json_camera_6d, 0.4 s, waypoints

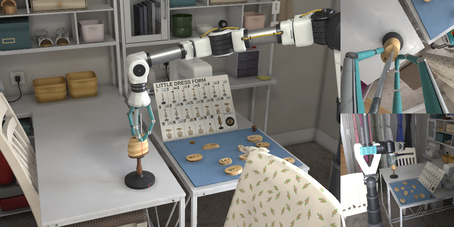R -113 98 1632, 3 92 38, 67 26 -70, 27, tips 0 -51 199, 4 2 200, -5 2 200. Base. Camera 1698, -1 -92 -39
{"arm": {"position": [-0.113, 0.098, 1.632], "rotation": [0.745, -0.276, 0.608, 0.667, 0.264, -0.697], "gripper": 0.027, "thumb": [0.000, -0.051, 0.199], "index": [0.004, 0.002, 0.200], "middle": [-0.005, 0.002, 0.200]}, "base": [0.000, 0.000, 0.000]}

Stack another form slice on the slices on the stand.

{"arm": {"position": [-0.114, 0.098, 1.631], "rotation": [0.745, -0.275, 0.608, 0.667, 0.265, -0.696], "gripper": 0.033, "thumb": [0.000, -0.058, 0.199], "index": [0.006, 0.004, 0.200], "middle": [-0.007, 0.004, 0.200]}, "base": [0.000, 0.000, 0.000]}
